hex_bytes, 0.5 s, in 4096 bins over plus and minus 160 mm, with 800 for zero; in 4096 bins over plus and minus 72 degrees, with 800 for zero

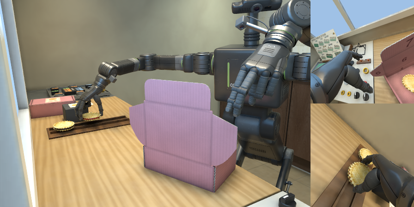R -306 324 1097, 0 100 0, -86 0 -52, 81, tips 15 -2 125, 24 95 125, 6 95 125, -10 41 60, -21 41 54. L 191 139 528, -20 98 8, 62 7 78, 96, tips 15 12 123, 24 -106 124, 7 -106 126, -10 -40 67, -22 -39 60. Base. Camera 1223, -1 24 97, 100 3 0

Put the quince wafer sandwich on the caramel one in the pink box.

7FA7FD6C38008008004EB80080080080080080080080080080080080080080080080080080080080080000B800800800800800800800800800800800800800800800800800800
